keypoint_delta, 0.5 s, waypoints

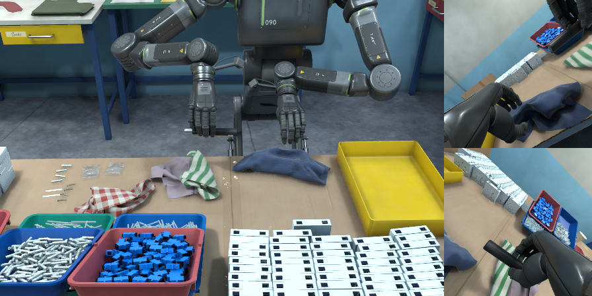R -41 667 1149, 1 100 -8, 1 -8 -100, 19, tips 16 26 125, 22 60 125, 4 60 126, -12 59 122, -28 57 109. L 182 734 1211, 1 89 -46, -2 46 89, 36, tips 15 -21 124, 21 -72 125, 4 -72 125, -13 -73 122, -28 -74 109. Base. Camera 808, -1 53 85, 100 1 0

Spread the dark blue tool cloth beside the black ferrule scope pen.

R500500500500498485500501515t501515496i499491497m500498499r500498499l500500500 L505488512499502508499505507t500499500i500500500m500500500r500500500l500500500 B500500500
